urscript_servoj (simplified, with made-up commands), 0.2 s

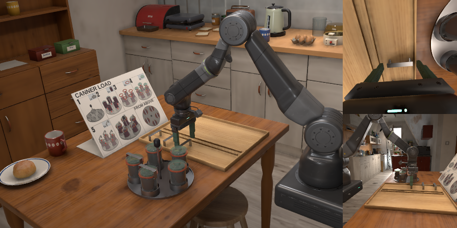R joints -14 48 80 0 52 14, 602 67 811, -1 0 -100, 0 100 0, 92. Torso joints 392. Base. Camera -292 1112 1536, 62 -68 -40, -76 -65 -8
servoj([-0.2438, 0.8439, 1.3894, -0.0033, 0.9124, 0.2419])
rq_move(42)
set_torso([0.392])
set_base([0.000, 0.000, 0.0000])

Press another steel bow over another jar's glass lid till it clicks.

servoj([-0.2415, 0.8597, 1.3961, 0.0050, 0.8851, 0.2257])
rq_move(135)
set_base([0.000, 0.000, -0.0002])
